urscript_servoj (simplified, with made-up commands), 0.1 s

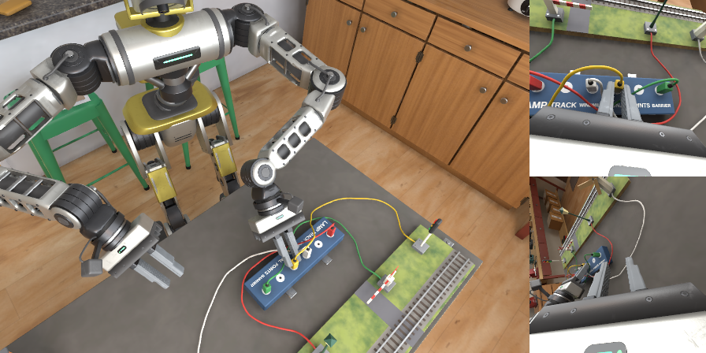R joints 69 62 -66 106 -101 50 -125, 547 -214 133, 59 45 -67, -3 -82 -57, 28. L joints 82 17 -96 85 -143 71 -96, 601 36 49, 71 3 -70, 4 -100 0, 13. Torso joints 352. Base. Camera 868 -216 780, -53 34 -78, 50 86 3
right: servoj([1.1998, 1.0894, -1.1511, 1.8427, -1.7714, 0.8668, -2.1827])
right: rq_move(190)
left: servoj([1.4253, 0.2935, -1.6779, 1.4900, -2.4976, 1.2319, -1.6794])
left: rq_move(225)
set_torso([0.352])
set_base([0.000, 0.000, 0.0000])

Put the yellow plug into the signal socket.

right: servoj([1.2022, 1.0834, -1.1511, 1.8328, -1.7666, 0.8705, -2.1883])
left: servoj([1.4153, 0.2852, -1.6830, 1.4599, -2.4654, 1.2132, -1.7042])
left: rq_move(255)
set_torso([0.350])
set_base([0.000, 0.000, -0.0001])
